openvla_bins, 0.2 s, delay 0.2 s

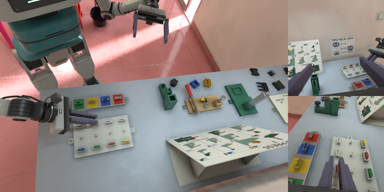R -209 98 717, 64 22 74, 22 86 -45, 13. L 29 -258 751, -4 90 -44, -97 -13 -18, 128. Base. Camera 1538, 15 -49 -86

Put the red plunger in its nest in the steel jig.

127 130 130 128 128 128 27 128 128 128 128 128 128 255 128 128 128
